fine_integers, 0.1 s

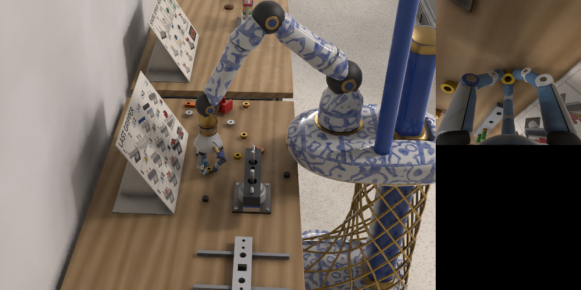R 485 119 865, 0 0 -100, 100 0 0, 19, tips 0 -18 146, 15 9 146, -15 9 146. Base. Camera 319 1696 2142, 7 -80 -60, -100 -7 -2
48548,11928,86499,22183,22219,52,1930,0,-1791,14616,1481,886,14615,-1532,904,14603,0,0,0

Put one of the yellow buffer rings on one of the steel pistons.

48540,11916,86518,22183,22217,52,344,0,-139,13767,-619,-414,13215,689,-355,13173,4,0,0
